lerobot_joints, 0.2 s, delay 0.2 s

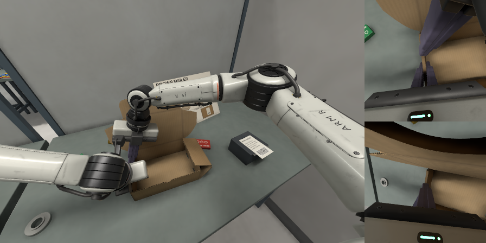R joints 102 10 -104 81 -68 63 -116, 474 78 891, -1 33 -94, 4 -94 -33, 0. L joints 107 24 -118 125 -117 71 -70, 438 81 837, 47 1 -88, 3 -100 1, 9. Torso joints 293. Base. Camera 151 -26 1278, 78 -23 -59, -28 -96 0
{"right_j1.pos": 102.3, "right_j2.pos": 10.1, "right_j3.pos": -104.0, "right_j4.pos": 81.4, "right_j5.pos": -67.5, "right_j6.pos": 62.8, "right_j7.pos": -116.3, "right_grip.pos": 0, "left_j1.pos": 107.5, "left_j2.pos": 23.7, "left_j3.pos": -118.1, "left_j4.pos": 124.7, "left_j5.pos": -117.4, "left_j6.pos": 70.6, "left_j7.pos": -69.8, "left_grip.pos": 7, "t1.pos": 292.7, "forward.pos": 0.0, "left.pos": 0.0, "turn_left.pos": 0.0}

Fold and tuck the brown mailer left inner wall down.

{"right_j1.pos": 101.5, "right_j2.pos": 9.0, "right_j3.pos": -105.2, "right_j4.pos": 80.9, "right_j5.pos": -68.5, "right_j6.pos": 62.6, "right_j7.pos": -115.8, "right_grip.pos": 0, "left_j1.pos": 107.6, "left_j2.pos": 23.5, "left_j3.pos": -117.9, "left_j4.pos": 124.8, "left_j5.pos": -117.1, "left_j6.pos": 70.8, "left_j7.pos": -69.7, "left_grip.pos": 6, "t1.pos": 291.4, "forward.pos": -0.2, "left.pos": 0.0, "turn_left.pos": 0.0}
